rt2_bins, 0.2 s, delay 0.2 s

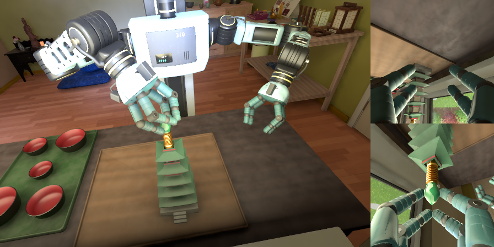R 605 -54 314, 34 51 -79, -83 55 0, 20, tips 19 -18 130, 19 18 131, -19 7 127, -19 -7 128. L 499 218 169, 35 -51 -79, 82 57 -1, 52, tips 18 34 131, 19 -34 131, -19 -34 131, -19 34 131. Base. Camera 943 -47 567, -78 6 -62, 14 99 -8

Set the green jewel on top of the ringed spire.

0 125 125 133 128 128 128 119 128 118 128 128 139 128 128 143 130 128 113 130 128 128 128 128 128 128 138 128 128 128 128 128 128 128 128 128 128 128 128 128 128 128
